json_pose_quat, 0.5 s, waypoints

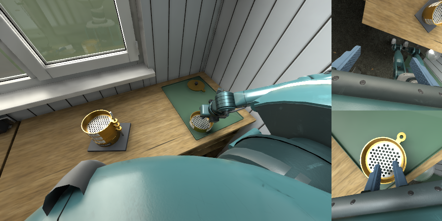R 312 -409 889, 32 -20 -93, -55 -83 -1, 26. L 355 349 1277, 0 0 -100, 0 -100 0, 110. Base. Head -31 51. Camera 95 -39 1397, 55 -32 -77, -51 -86 0
{"right": {"position": [0.312, -0.409, 0.889], "rotation": [0.050, 0.939, -0.285, 0.185], "gripper": 0.026}, "left": {"position": [0.355, 0.349, 1.277], "rotation": [0.000, 1.000, 0.000, 0.000], "gripper": 0.110}, "base": [0.000, 0.000, 0.000], "head": [-0.533, 0.882]}

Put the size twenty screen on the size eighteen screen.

{"right": {"position": [0.300, -0.458, 0.878], "rotation": [0.049, 0.940, -0.282, 0.186]}}
